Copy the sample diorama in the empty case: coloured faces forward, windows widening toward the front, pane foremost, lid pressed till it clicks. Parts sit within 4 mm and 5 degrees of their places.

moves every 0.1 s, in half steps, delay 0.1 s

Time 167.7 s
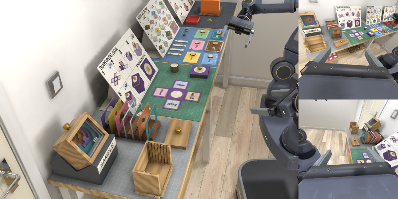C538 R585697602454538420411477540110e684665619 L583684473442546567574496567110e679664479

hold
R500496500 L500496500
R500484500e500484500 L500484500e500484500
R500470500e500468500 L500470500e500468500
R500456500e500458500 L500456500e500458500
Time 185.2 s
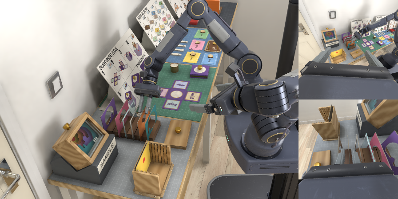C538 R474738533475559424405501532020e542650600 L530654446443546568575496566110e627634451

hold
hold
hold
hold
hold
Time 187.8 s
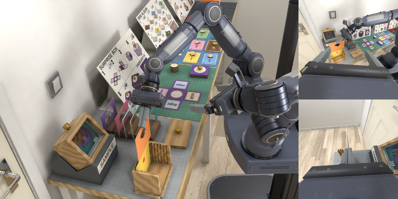C538 R478703469475559423405500531001e548641563 L530654446443546568575496566110e627634451

R503510497
hold
hold
R502496501
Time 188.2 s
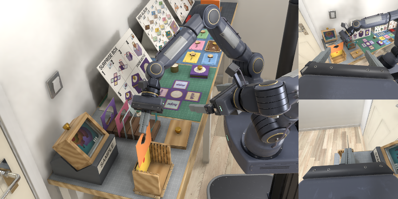C538 R478706467475559423405500531001e547642561 L530654446443546568575496566110e627634451

R502500501
R501514503
R501530503500502500500
R503538503
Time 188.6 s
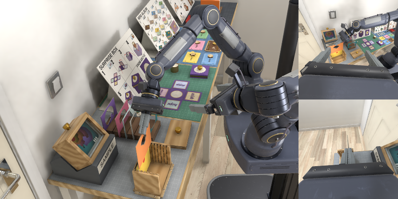C538 R478709467475559424405500531001e545643561 L530654446443546568575496566110e627634451

R503544503
R502566501
R502582501
R504582502
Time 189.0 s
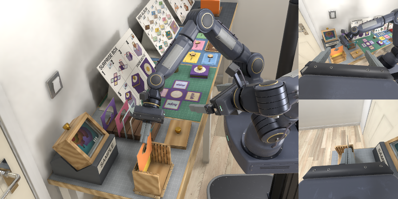C538 R478723467474559424405500532001e538649562 L530654446443546568575496566110e627634451

R504570502
R502550501
R502534501500500500510
R502514501500500500507
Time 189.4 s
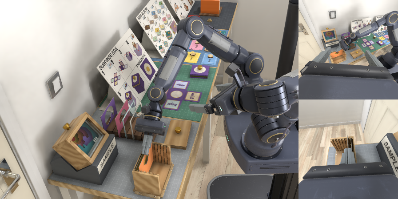C538 R478735467474559424405500532001e532655564 L530654446443546568575496566110e627634451

R503504499
hold
hold
hold
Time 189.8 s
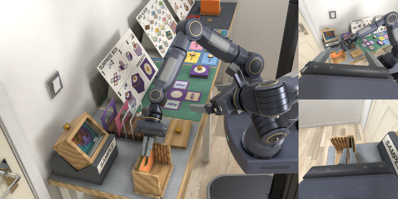C538 R478736467474559424405500532005e531657564 L530654446443546568575496566110e627634451

hold
hold
hold
R503480503
